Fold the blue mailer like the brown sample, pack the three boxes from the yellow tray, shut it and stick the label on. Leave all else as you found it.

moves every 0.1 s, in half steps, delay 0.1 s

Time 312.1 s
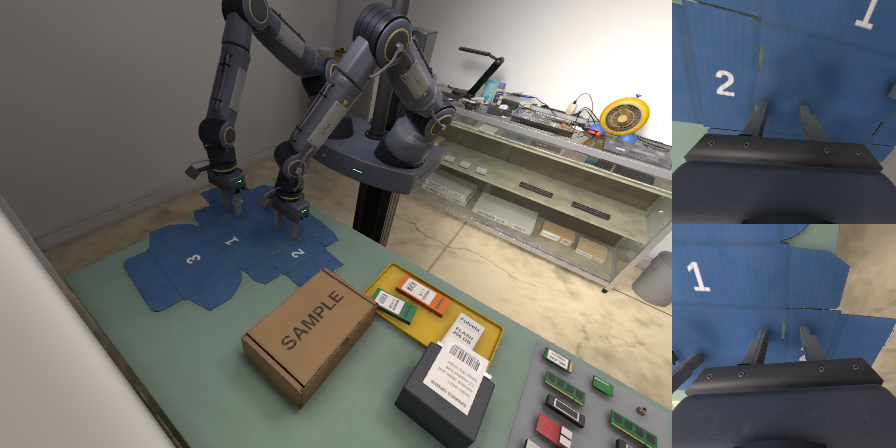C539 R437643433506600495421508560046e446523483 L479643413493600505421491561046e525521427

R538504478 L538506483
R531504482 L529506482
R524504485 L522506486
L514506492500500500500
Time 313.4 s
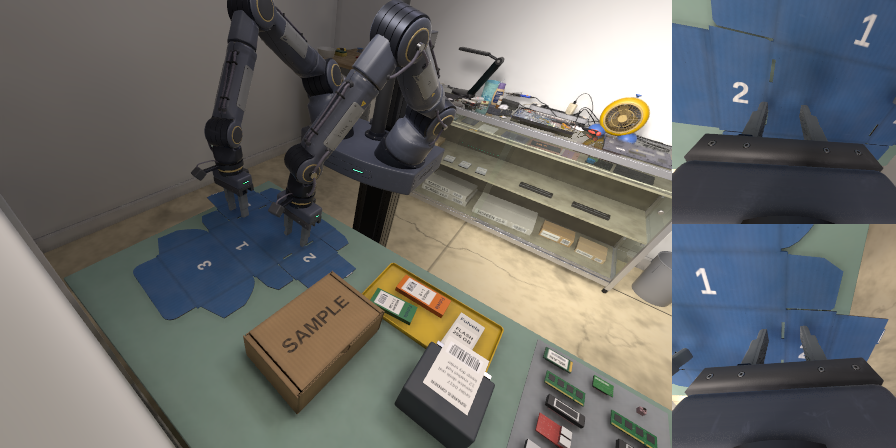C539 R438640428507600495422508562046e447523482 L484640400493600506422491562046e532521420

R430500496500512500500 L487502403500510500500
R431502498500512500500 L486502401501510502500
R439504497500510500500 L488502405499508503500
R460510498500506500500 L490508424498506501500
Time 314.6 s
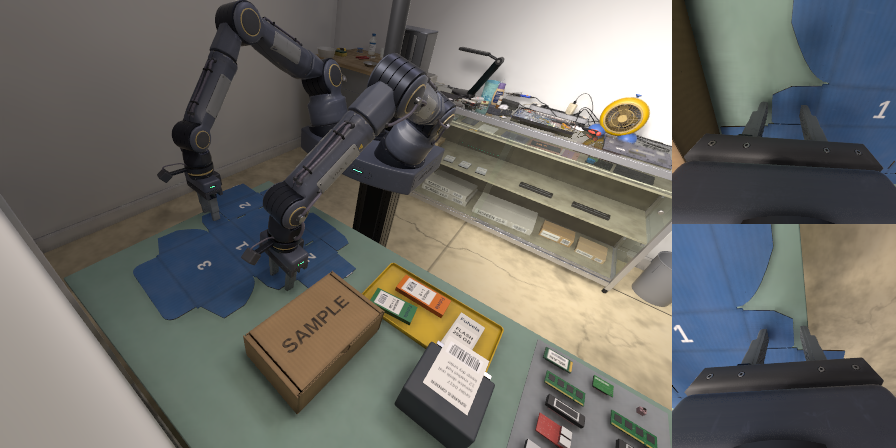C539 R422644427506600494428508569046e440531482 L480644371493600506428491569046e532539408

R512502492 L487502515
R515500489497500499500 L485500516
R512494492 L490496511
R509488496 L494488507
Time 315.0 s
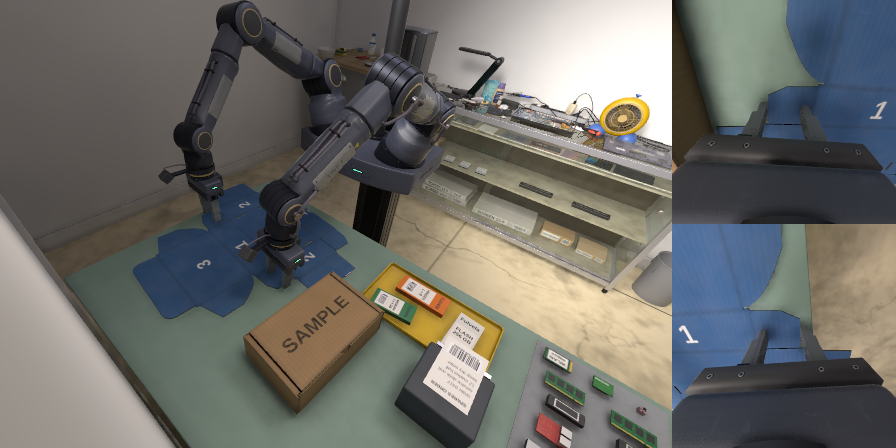C539 R423644426506600495428508569047e441530481 L478644373494600506428492569047e531539409

R508478494 L493478510
R512470492 L492470512
R515464489 L490464516
R519460485 L484460518
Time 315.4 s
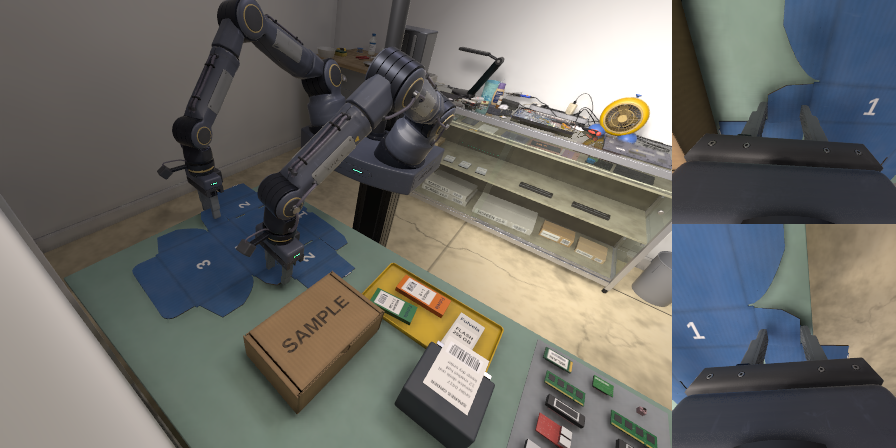C539 R423639425506600495428508569047e443527482 L477639373494600506428492569047e531535410

R528458479 L477460526
R533462472 L470462531
R540474467 L465474538
R544486462 L460486542
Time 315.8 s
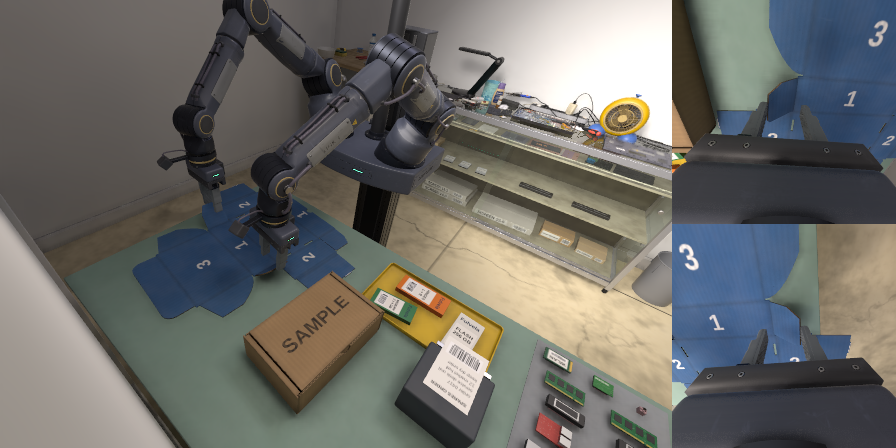C539 R428631421505600495428507569047e447523482 L473631378494600505428492569047e530531414

R549498458495500494500 L455498547504500505500
R552510455493500490500 L452510550508502507500
R549524458491498489500 L455524547511502510500
R543538463490498487500 L460538542514500511500
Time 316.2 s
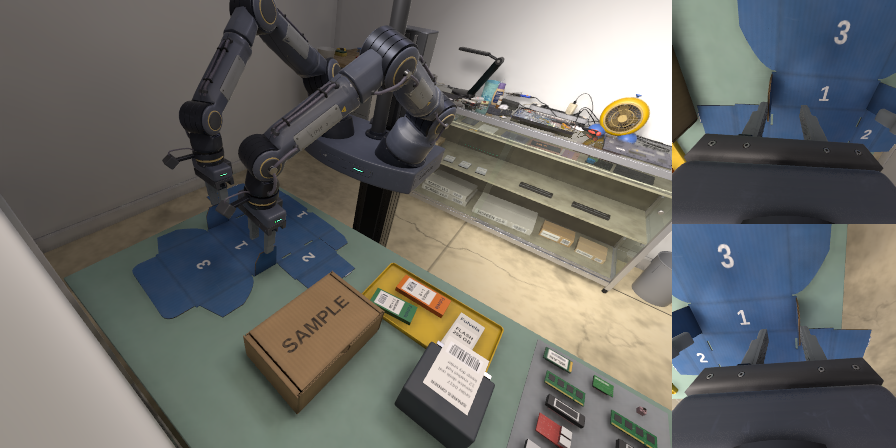C539 R437627412508599491428512569045e450524478 L464627386491599508429488569045e526530417

R532552474490500487500 L472552530511500510500
R521562484491500489500 L481562522511500510500
R518552485490500492500 L486552517509500511500
R516530491490500493500 L491530515507500510500
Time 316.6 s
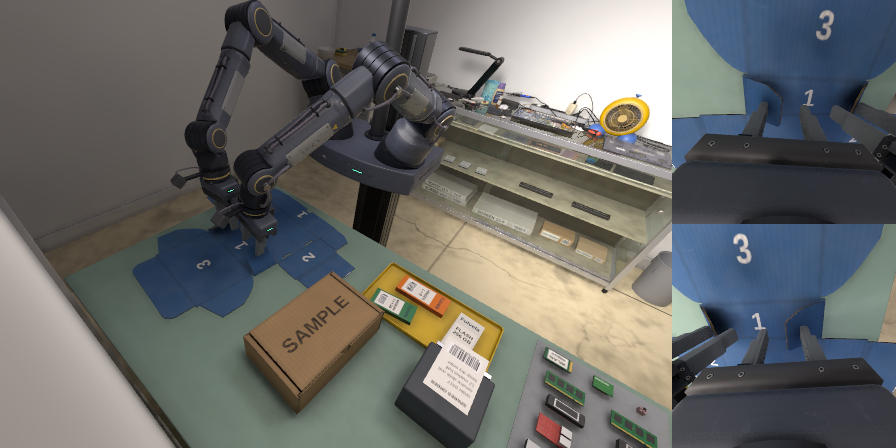C539 R441638407515598486429521568046e447531476 L458638391485598515429479567046e525537414

R511522500 L498522510
R504518500 L498520505
R502512499 L499512503
R500502500 L501502502
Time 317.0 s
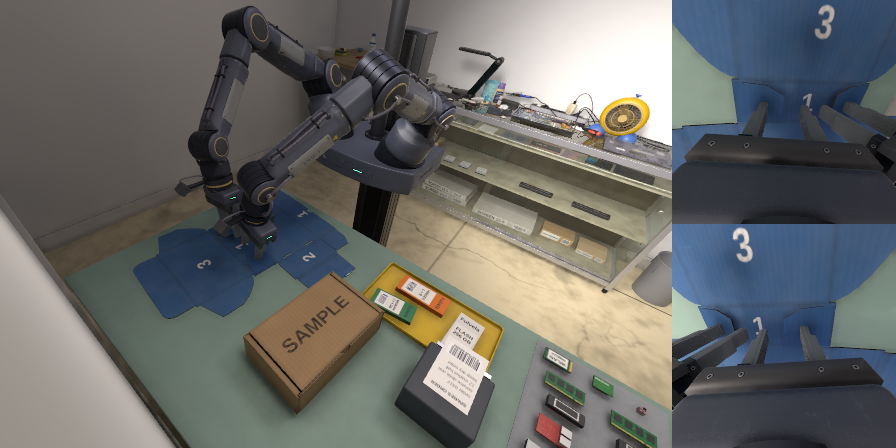C539 R443641407517597483430523567046e446533475 L458641392483597516430476567046e525539413

R499480503 L503480501499500498500
R501454506503500501500 L507454501497500497500
R511438528504500505500 L526438510496500495500
R520444554505500506500 L554444522496500495500
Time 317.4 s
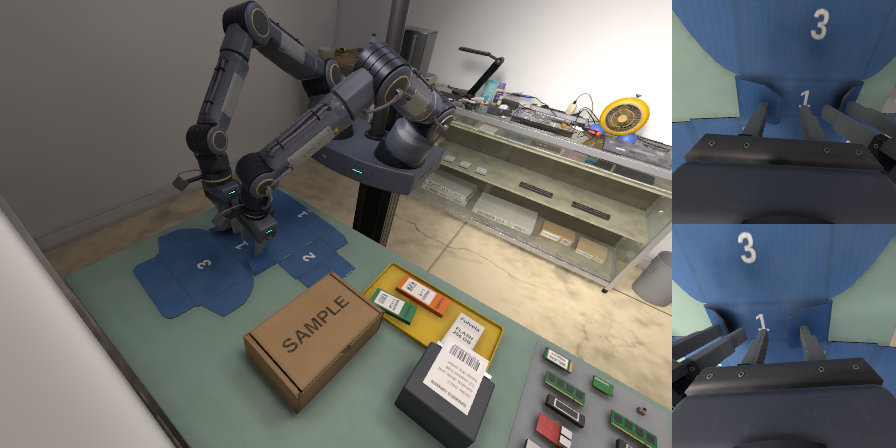C539 R443634409516598485430521568046e448527478 L460634392485598515429479568046e527533415

R517468582505500506500 L582468520496500495500
R507492598507500506500 L597492511493500494500
R480510606507500506500 L605510485495500494500
R458514600504500505500 L604514464496500495500
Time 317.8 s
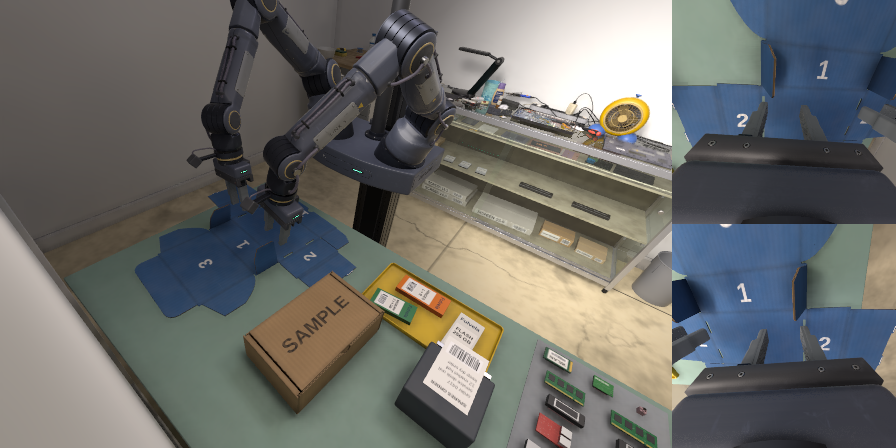C539 R444631428511599489429516568046e449516487 L478631394488599510429484568046e537521417

R447518596504500505500 L600518450496500495500
R443520598506500504500 L601520448495500494500
R445520597507500506500 L598520449495500494500
R447524592504500505500 L591524450496500495500
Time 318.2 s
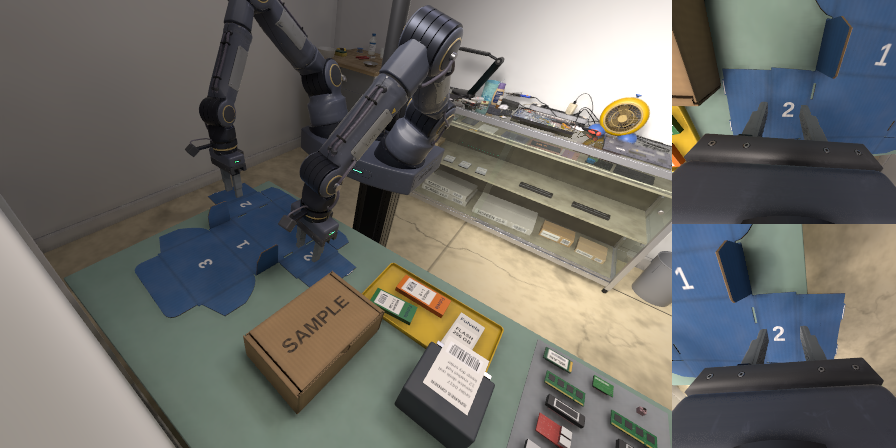C539 R432635447508599492428511569046e444514496 L499635383492599507428489569046e547520413

R456534573 L575536457
R466542546501500502500 L548542470
R482540523 L525540482
R493528510 L508528494
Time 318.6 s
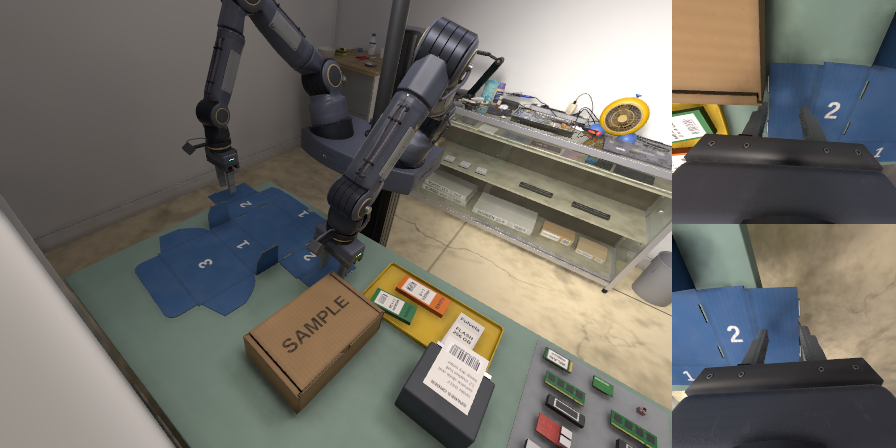C539 R425643458507600493428509569046e438517499 L510643376493600507428490569046e551524407

L501512502
R501504502
hold
hold
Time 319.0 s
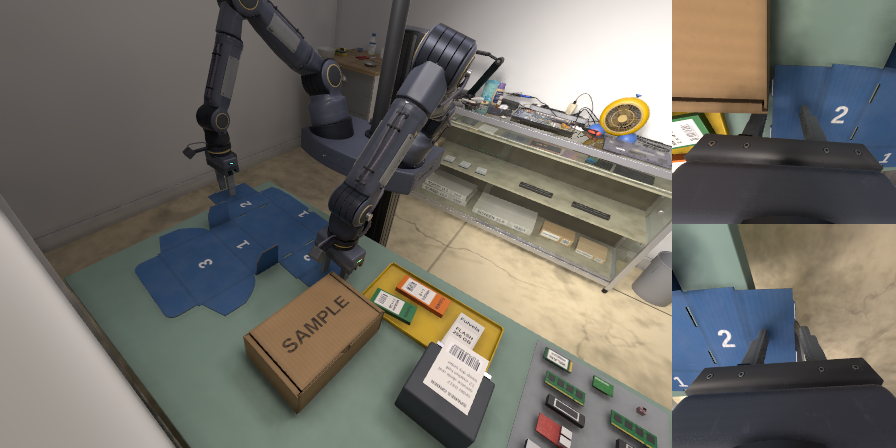C539 R425645459506600493428509569046e437518498 L510644376493600506428491569046e551525407

R507498497 L497502508
R514496496 L495502513
R518496496 L493502519
R516496497 L494502520
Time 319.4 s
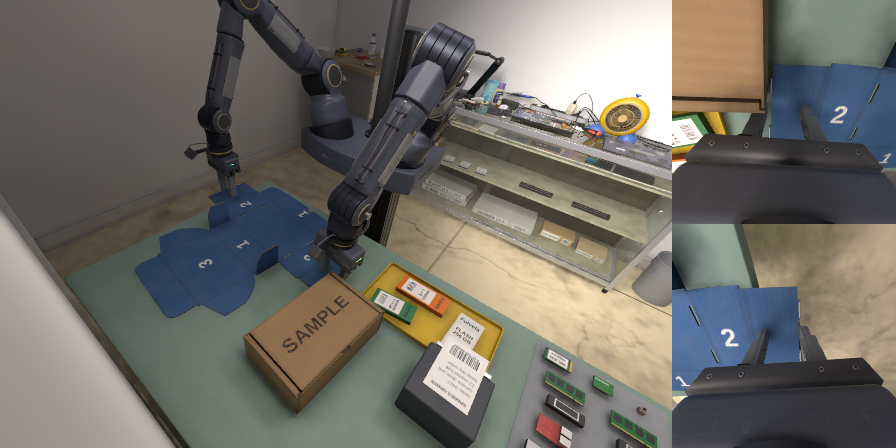C539 R427644458506600494428509569046e439518497 L510644377493600506428491569047e550525408

R510494498 L496496515
R507488497 L495488513
R506478495 L492478510
R510472493499500498500 L491472513
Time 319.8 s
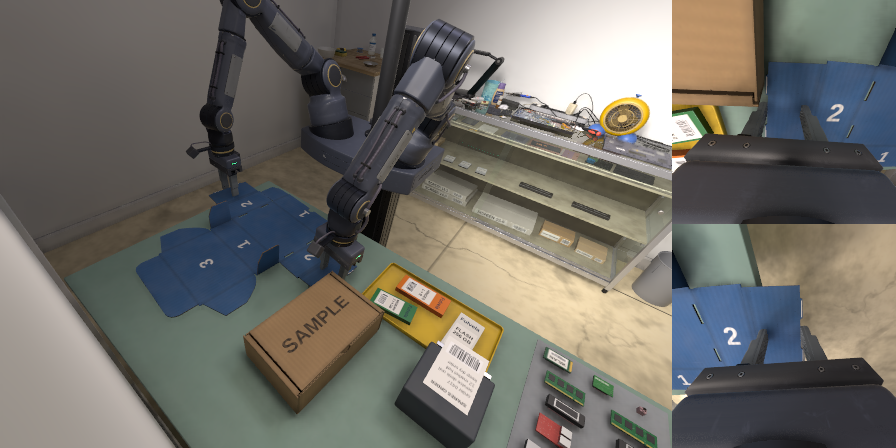C539 R427642458506600494428508569047e440516498 L510642378494600505428492569047e550523409

R513466490 L487466515
R518462485 L483462521
R523460479 L477462526503502501500
R530464473 L470462531
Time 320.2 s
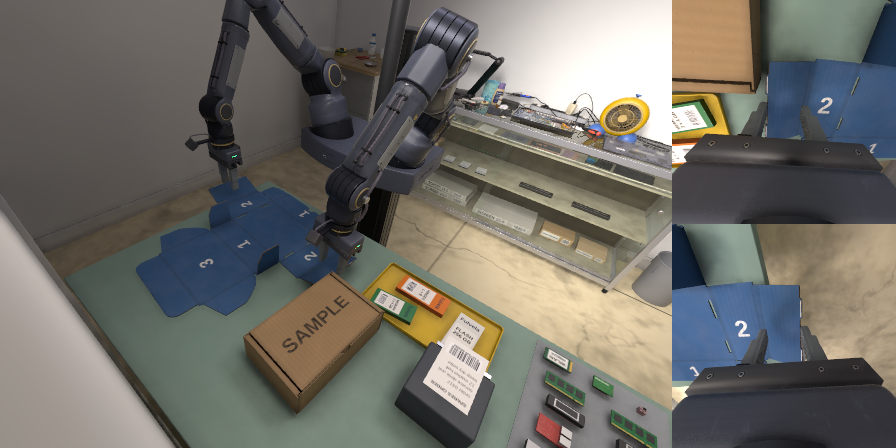C539 R429635456506600495428507569047e444511500 L508635380494600505428492569048e550518412

R532474470 L467474535
R534486469 L467484535
R531496473 L470496531
R524506480 L477506526
